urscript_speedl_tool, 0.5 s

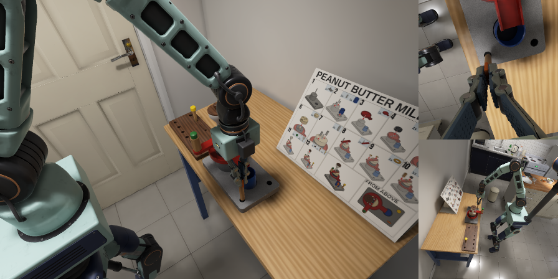R 4 508 395, 0 100 0, 87 0 49, 5. Base. Camera 640, -11 67 74, 99 16 0

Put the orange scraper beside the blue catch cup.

speedl(in_tool([0.001, 0.000, 0.023, 0.00, 0.00, 0.00]), a=5)
rq_move(255)
set_base([0.000, 0.000, 0.000])
